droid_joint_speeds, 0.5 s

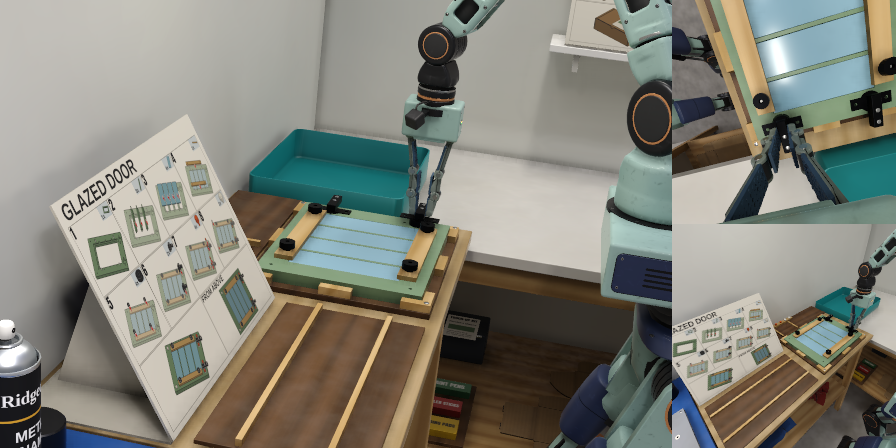R joints 47 31 21 118 -19 34 -103, 399 -208 907, 0 0 -100, 100 0 0, 15. Torso joints 393. Base. Camera 198 1592 1534, 18 -92 -35, -97 -22 9

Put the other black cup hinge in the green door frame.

[-0.02, 0.05, -0.03, 0.00, -0.03, -0.05, 0.03, 0.94, 0.000, 0.000, 0.000, 0.000]
